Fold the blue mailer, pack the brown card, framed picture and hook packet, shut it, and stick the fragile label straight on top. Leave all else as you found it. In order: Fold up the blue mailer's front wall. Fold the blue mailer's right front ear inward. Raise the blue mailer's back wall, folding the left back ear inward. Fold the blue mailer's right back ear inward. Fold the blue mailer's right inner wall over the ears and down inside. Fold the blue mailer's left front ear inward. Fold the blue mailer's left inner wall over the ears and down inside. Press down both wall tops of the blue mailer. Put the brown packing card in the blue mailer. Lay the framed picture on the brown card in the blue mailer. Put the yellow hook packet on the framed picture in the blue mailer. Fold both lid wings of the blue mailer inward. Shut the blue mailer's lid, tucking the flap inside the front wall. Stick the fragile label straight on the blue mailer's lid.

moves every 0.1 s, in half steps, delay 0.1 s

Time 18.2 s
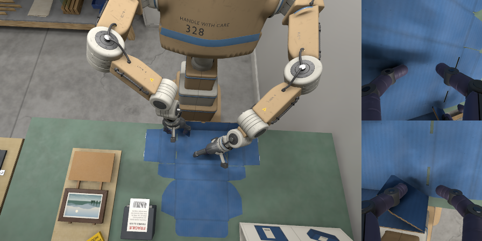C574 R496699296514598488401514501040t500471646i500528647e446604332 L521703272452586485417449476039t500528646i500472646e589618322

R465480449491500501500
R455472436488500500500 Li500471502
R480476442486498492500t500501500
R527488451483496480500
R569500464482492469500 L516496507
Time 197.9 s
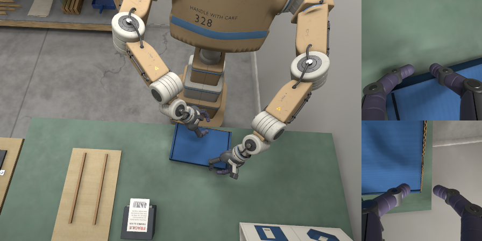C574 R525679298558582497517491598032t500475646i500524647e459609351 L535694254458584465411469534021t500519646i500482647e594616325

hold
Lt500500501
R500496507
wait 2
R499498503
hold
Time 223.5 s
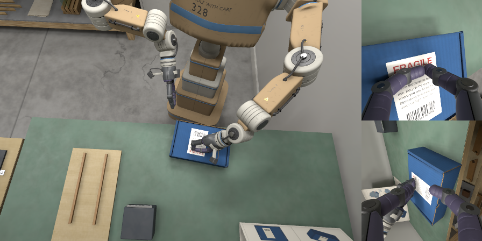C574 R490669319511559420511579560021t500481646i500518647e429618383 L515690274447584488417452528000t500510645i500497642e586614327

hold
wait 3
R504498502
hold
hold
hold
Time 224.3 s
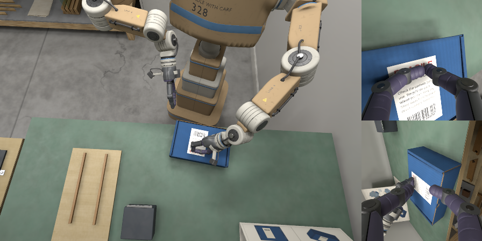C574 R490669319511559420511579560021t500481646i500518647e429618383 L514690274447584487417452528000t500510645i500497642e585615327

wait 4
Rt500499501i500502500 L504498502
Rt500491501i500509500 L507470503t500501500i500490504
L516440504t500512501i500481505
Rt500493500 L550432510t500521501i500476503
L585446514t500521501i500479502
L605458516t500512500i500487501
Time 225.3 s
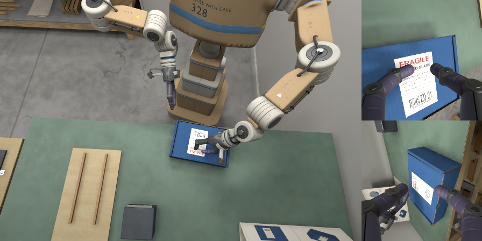C574 R490669319511559420511579560038t500472646i500527647e430618383 L521680274447584486417452528030t500524646i500477647e593608326

L612466517t500504500i500495500
L610470516t500499500i500499500
L604472515i500501500
L590476514t500498500
L570480512i500502500
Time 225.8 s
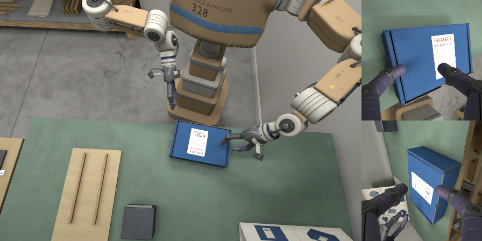C574 R490669319511559420511579560039t500472646i500527647e429618383 L549672277447583486417452528045t500531646i500470647e621600328

L550486510t500499500
L535488507t500499500
L519492505
Lt500499500
Lt500499500i500501499
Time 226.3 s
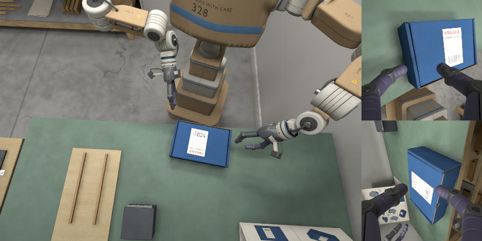C574 R491669319511559420511579560039t500472646i500527647e429618383 L559669278447584487417452528042t500529646i500471647e630599332

hold
hold
hold
L498496504
R499496505
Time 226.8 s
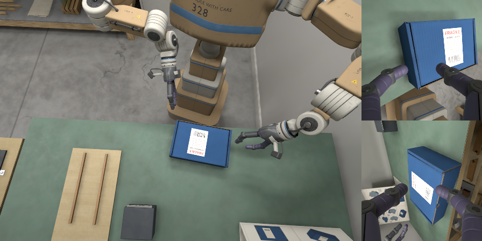C574 R491669319511559420511579560039t500472646i500527647e430618383 L559669278447584487417452528040t500529646i500472646e630599332

hold
hold
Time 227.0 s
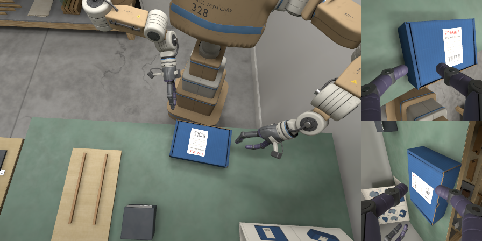C574 R490669319511559420511579560039t500472646i500527647e430618383 L559669278447584487417452528040t500529646i500472646e630599332

hold
hold
hold
hold
hold
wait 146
done
